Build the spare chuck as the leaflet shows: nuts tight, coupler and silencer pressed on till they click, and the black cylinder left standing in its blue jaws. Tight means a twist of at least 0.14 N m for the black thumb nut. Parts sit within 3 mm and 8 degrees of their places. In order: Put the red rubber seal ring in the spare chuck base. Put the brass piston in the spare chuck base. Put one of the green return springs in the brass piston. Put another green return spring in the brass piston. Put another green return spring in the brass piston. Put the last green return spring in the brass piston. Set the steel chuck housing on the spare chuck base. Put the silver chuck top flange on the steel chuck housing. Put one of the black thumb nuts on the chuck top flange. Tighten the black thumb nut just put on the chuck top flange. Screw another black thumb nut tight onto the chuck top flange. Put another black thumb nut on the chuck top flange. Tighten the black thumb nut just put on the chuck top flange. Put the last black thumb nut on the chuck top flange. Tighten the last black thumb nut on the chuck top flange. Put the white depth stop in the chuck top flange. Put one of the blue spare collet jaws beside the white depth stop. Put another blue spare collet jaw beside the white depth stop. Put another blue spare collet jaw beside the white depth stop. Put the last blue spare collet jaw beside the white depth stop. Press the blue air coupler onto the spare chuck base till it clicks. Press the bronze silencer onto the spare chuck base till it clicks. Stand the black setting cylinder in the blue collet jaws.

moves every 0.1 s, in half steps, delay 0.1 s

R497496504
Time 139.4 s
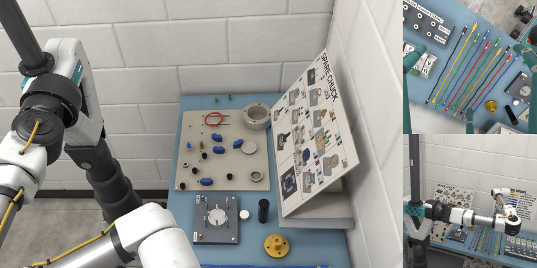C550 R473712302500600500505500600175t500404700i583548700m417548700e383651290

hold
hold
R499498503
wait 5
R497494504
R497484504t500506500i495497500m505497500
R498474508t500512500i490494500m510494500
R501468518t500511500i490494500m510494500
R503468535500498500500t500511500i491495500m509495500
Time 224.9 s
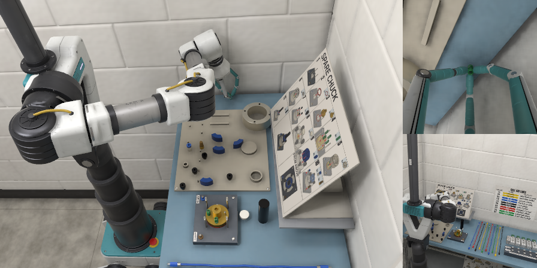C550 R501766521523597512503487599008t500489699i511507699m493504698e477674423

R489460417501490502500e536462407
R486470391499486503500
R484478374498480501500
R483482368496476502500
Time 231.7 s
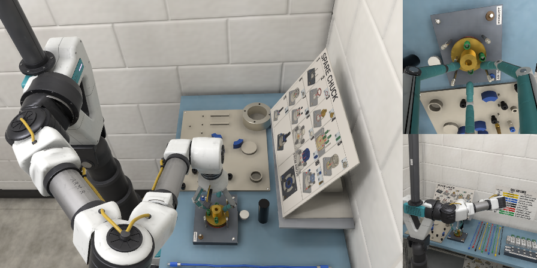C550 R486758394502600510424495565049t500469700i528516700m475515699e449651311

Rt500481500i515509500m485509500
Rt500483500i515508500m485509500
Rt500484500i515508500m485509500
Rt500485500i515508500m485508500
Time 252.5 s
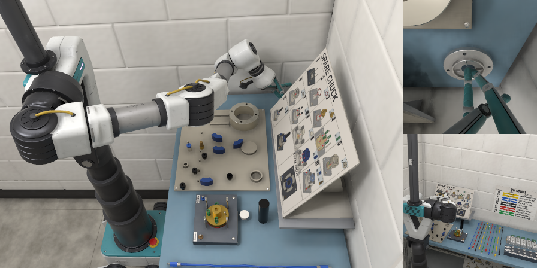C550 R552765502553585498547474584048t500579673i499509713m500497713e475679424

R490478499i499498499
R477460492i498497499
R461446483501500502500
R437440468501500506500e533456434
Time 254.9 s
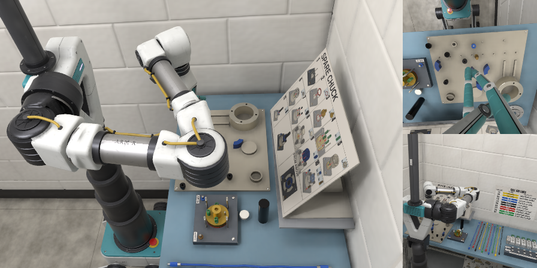C550 R466724453502600501560498580048t500579673i498508713m500497713e483657364

R480492493
hold
hold
hold
R497498504
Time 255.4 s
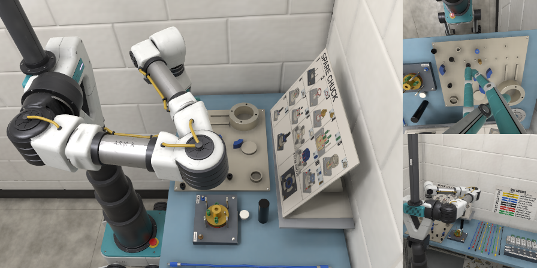C550 R463723451501600500560499580048t500579673i498508713m500497713e483656362

hold
hold
Re500498496
R499496503
Re500506496
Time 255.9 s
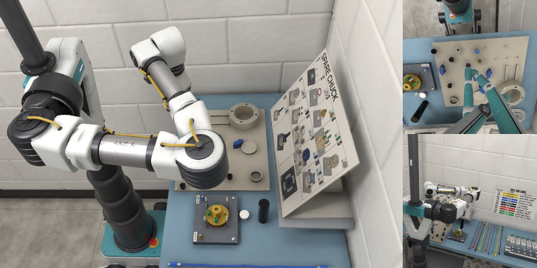C550 R463723451501600500560499580048t500579673i498508713m500497713e483656362

Re502510495
R496498502
Re502516495
Re503516496
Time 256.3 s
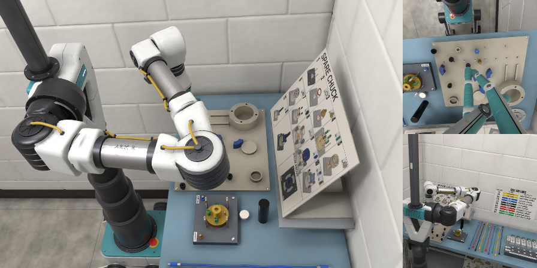C550 R463722451501600500560499580048t500579673i498508713m500497713e483657362

Re503522496
Re502516499
Re504516498
Re503520501
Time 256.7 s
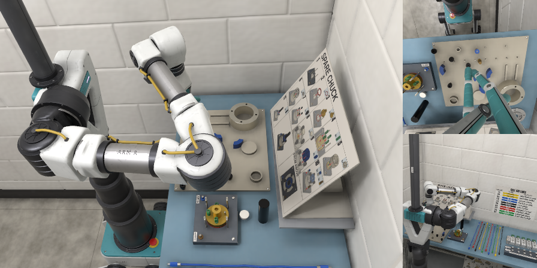C550 R463722451501600500560499580048t500579673i498508713m500497713e483660363

Re504524500
Re505524502
Re505524502
Re505524504
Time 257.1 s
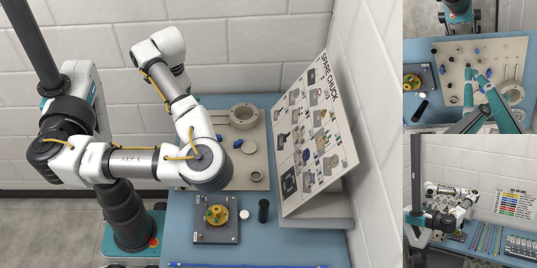C550 R463722451501600500560499580048t500579673i498508713m500497713e484663363

Re506526503
Re508528502
Re508526502
Re507524505
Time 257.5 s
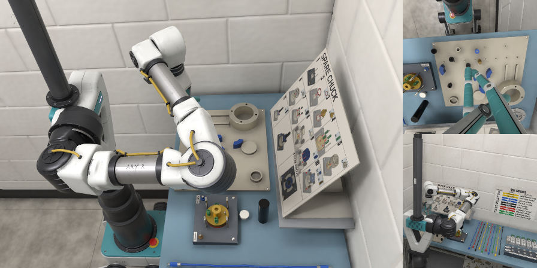C550 R463722451501600500560499580048t500579673i498508713m500497713e485667364

Re509524504
Re510526506
Re512528505
Re513530507
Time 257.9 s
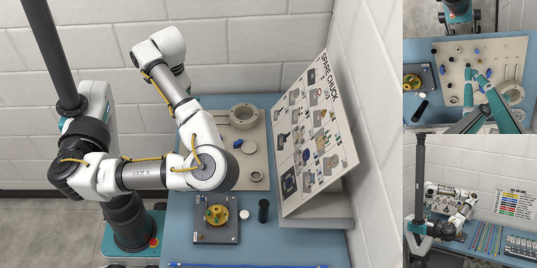C550 R463722451501600500560499580048t500579673i498508713m500497713e487671366

Re512526505
Re511526508
R497500504e510522506
Re509520504
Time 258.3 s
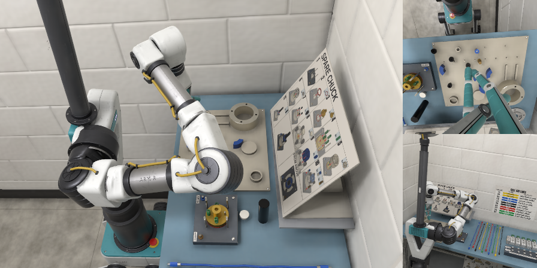C550 R463722451501600500560499580048t500579673i498508713m500497713e488675367

Re508518502
hold
Re507514501
hold
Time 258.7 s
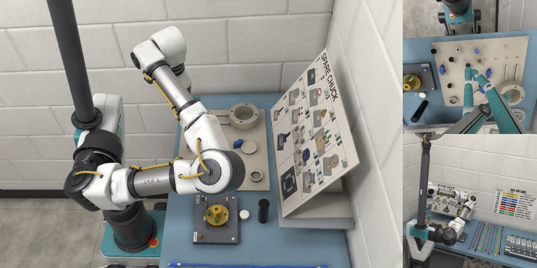C550 R463722451501600500560499580048t500579673i498508713m500497713e490677369

R498502501
hold
hold
hold
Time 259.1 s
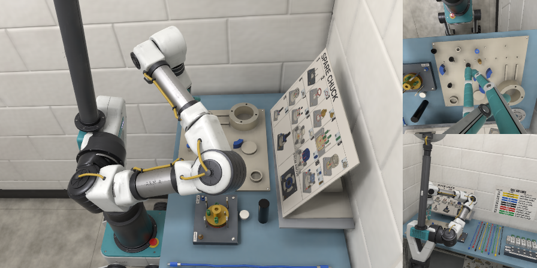C550 R463722451501600500560499580048t500579673i498508713m500497713e490678369

R501502506
R506504515504502498500
R516506530509506495500e498496492
R531512545516510491500e494492485
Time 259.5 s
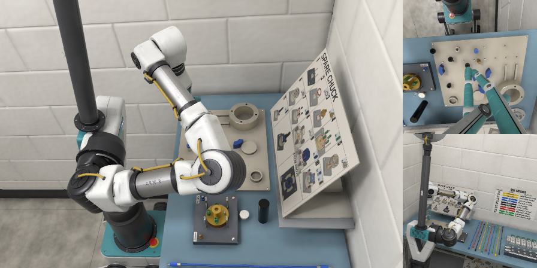C550 R463723452501600501561498580048t500579673i498508713m500497713e490678369

R549514560523512488500e488482477
R564516572529512482500e486480474
R585512581537510475500e479472470
R600504587540506469500e476468465
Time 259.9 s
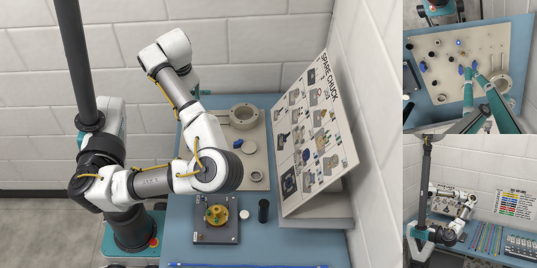C550 R473726463509599513565484574048t500579673i498508713m500496713e488675368

R612494589544502460500e474468462
R624484585546494455500e470466457
R627474579546486450500e468468454
R621462568543478445500e463464452
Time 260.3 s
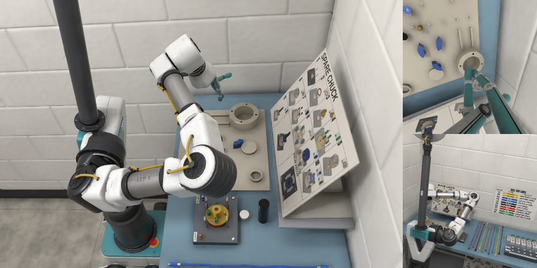C550 R494724479530588536559453566048t500579673i498508713m500496713e484669363

R606456556537470443500e459462450
R585454543531460440500e456464449
R559460529523452442500e455468447
R531470515515446444500e455472447
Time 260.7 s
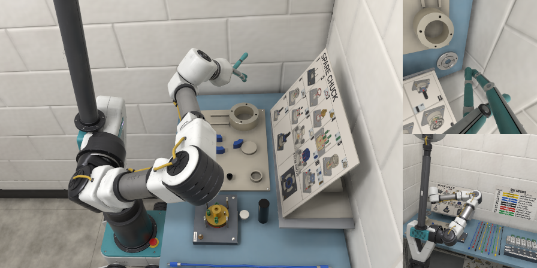C550 R513716489546566559528426561048t500579673i498508713m500496713e477661356

R505486502508442448500e455476447
R482504487500440454500e456480449
R465524473492440461500e458484452
R453538464487442468500e460486456
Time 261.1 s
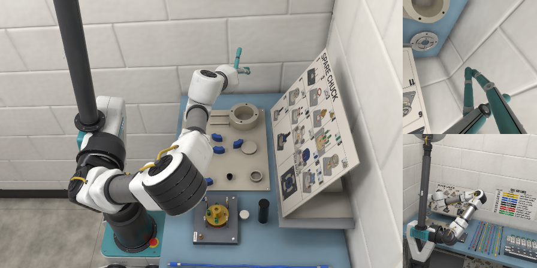C550 R514713490541550576484422560048t500579673i498508713m500496713e469656349

R447548456484446475500e460484460
R444552451482452480500
R447554449481458485500
R451550452484464491500
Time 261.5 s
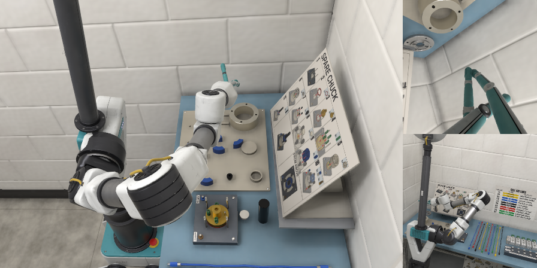C550 R504721483525552582455432557048t500579673i498508713m500496713e463653342

R460540460485472494500
R470528471489480497500e484496488
R482516485e492498493
hold
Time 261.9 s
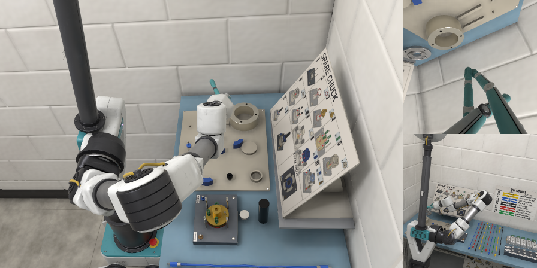C550 R497728476514557581443438554048t500579673i498508713m500496713e458652338

hold
hold
hold
hold
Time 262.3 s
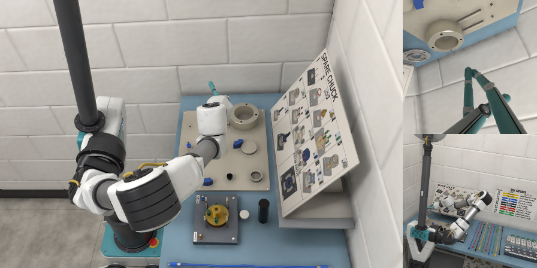C550 R497729475513558580443438554048t500579673i498508713m500496713e458652338

R496498502499498498500
R494496506498496496500
R485492510497488490500
R476488518497480481500
R464484522495470473500e506502503
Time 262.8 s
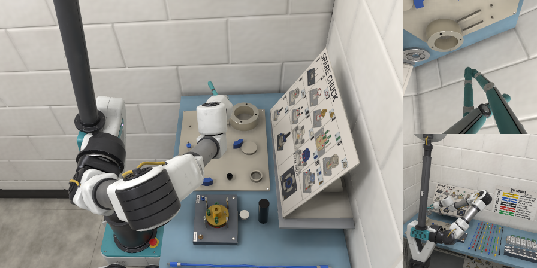C550 R496729475512559580441440553048t500579673i498508713m500496713e458651339

R453484526493460465500
R445486525489452458500
R440492524485442451500e507494517
R442498518481438444500e510496518
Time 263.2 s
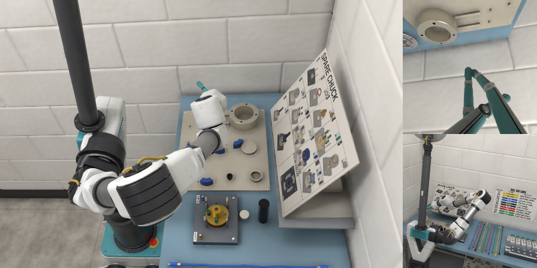C550 R489726479507560580421455541048t500579673i498508713m500496713e458650341

R448508510477434437500e512498518
R460518501474432432500e510496522
R474524494470432428500e509494525
R496524489465436423500e510494527
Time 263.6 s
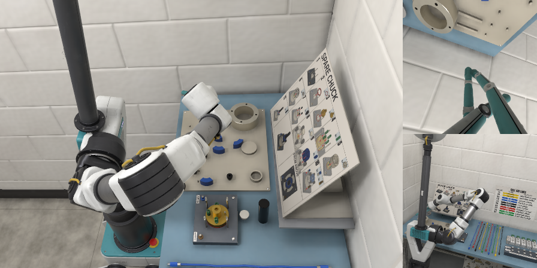C550 R479728481501568573401490510048t500579673i498508713m500496713e459648345

R518522483462440423500e508492527
R542518482461446421500e508492527
R561508483462450423500e506492528
R576496486463458424500e505492527
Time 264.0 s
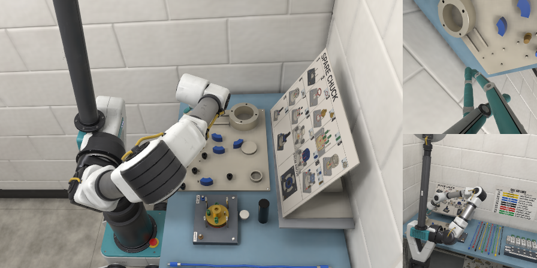C550 R482733477510580560409532472048t500579673i498508713m500496713e460646351

R583484489465464428500e504492525
R585472493469472430500e503494523
R582464496473478437500e503494521
R572460499478484446500e502494517
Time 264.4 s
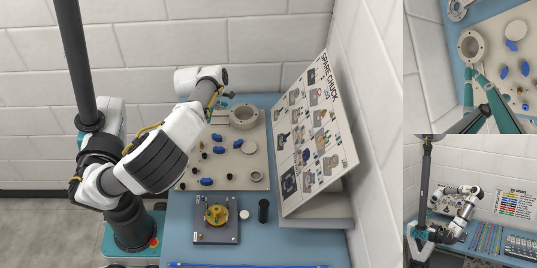C550 R497731474532581548439557445048t500579673i498508713m500496713e461645355

R561460503483488457500e500494513
R546468505486492466500e501496511
R530476504492496477500e501498506
R515486503
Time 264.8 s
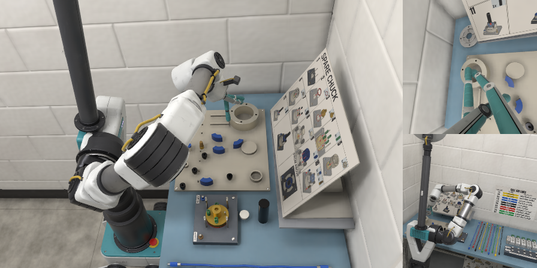C550 R509725473550575543461564434048t500579673i498508713m500496713e462644358

hold
hold
hold
R498500501
R498506496496500497500
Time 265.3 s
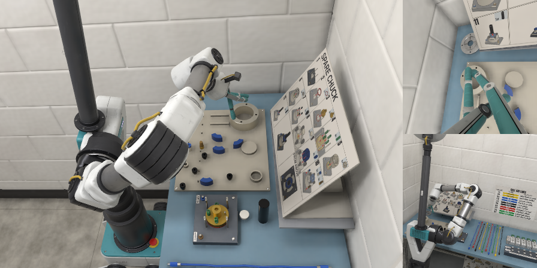C550 R512723473554573542465565433048t500579673i498508713m500496713e462643359

R500528487485496494500e508506507
R501562468467492486500e518508520
R504598445446486477500e530514534
R510618426430478468500e537518551
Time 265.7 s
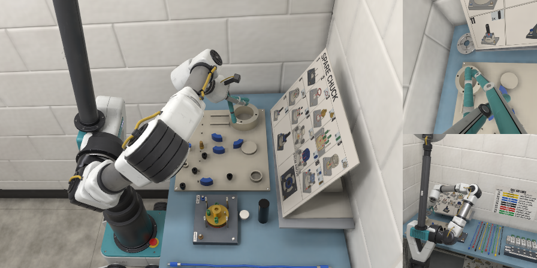C550 R512727470555574538468561428048t500579673i498508713m500496713e462644360

R514620413418472458500e543522563
R520606412413466449500e546526573
R520582423414462442500e547530582
R518556445421458438500e546536584
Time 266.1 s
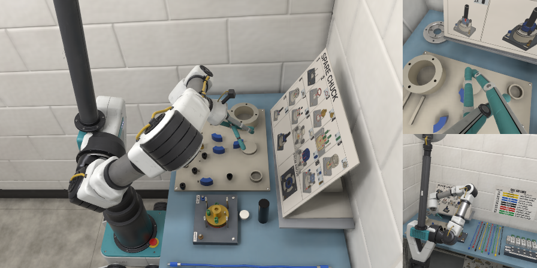C550 R516747455568572515491528405048t500579673i498508713m500496713e469647370

R511530469432456437500e540538583
R501510493443458442500e535534577
R491498509459462450500e529534566
R487494518472470461500e523526551
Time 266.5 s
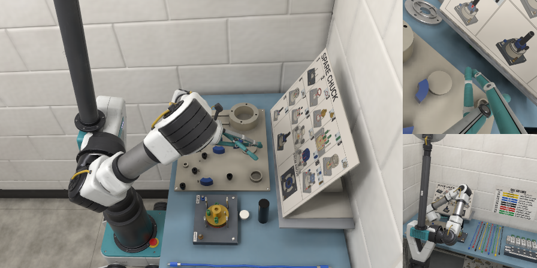C550 R519753447587549509518485403048t500579673i498508713m500496713e476652383

R488494516484480475500e515522533
R492496511491490487500
hold
hold
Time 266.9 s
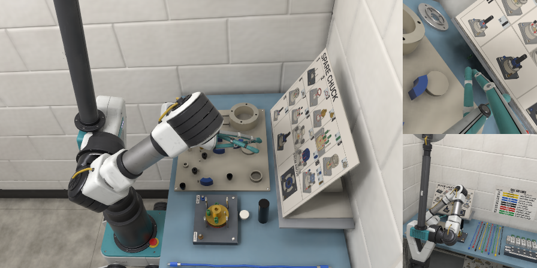C550 R518752450592535516527469409048t500579673i498508713m500496713e479656390

hold
R504510498501500497500
R511522494502500495500
R524540489501502493500
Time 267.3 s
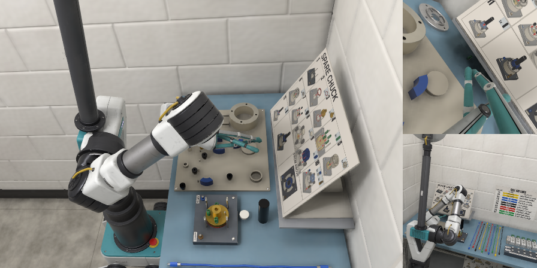C550 R519752450593534516527468409048t500579673i498508713m500496713e479656391

R539550488502502492500
R555552488
R567548489502500495500
R576536493e517528486
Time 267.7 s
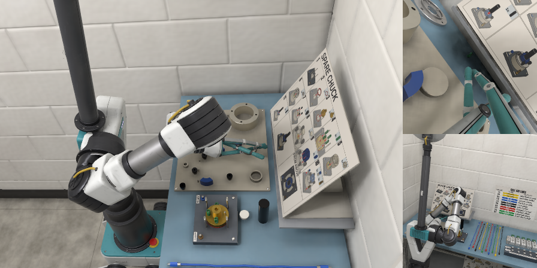C550 R525759448594530516526468409048t500579673i498508713m500496713e484664393

R580524497e511518483
R582514501e506510478
R578510501e505506477
R563508502e506508481
